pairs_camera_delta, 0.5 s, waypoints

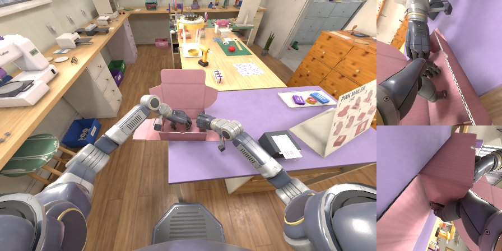R 89 -29 724, 12 -28 95, -99 -5 11, 1, tips 14 35 125, 20 51 125, 4 51 125, -13 51 122, -28 49 109. L -43 15 703, 0 51 86, -100 5 -3, 53, tips 14 -16 124, 20 -83 125, 4 -84 125, -13 -85 122, -28 -87 109. Base. Head -2 51. Camera 1375, 0 -63 -78

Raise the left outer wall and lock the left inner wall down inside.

R: position x=+0 y=+5 z=+7 rotation rx=+2.7 ry=-0.1 rz=-0.5 grip=-1 thumb thumb_x=+2 thumb_y=+11 thumb_z=-3 index index_x=+0 index_y=-3 index_z=-1 middle middle_x=+0 middle_y=-2 middle_z=-1 ring ring_x=+1 ring_y=-2 ring_z=-1 little little_x=+0 little_y=+0 little_z=+0 | L: position x=-3 y=+8 z=+10 rotation rx=-0.7 ry=-0.3 rz=+0.3 grip=+5 thumb thumb_x=+1 thumb_y=+5 thumb_z=+1 index index_x=+0 index_y=+0 index_z=+1 middle middle_x=+0 middle_y=+0 middle_z=+0 ring ring_x=+0 ring_y=+0 ring_z=+0 little little_x=+0 little_y=+0 little_z=+0 | base forward=+0 left=+1 turn_left=+0.0
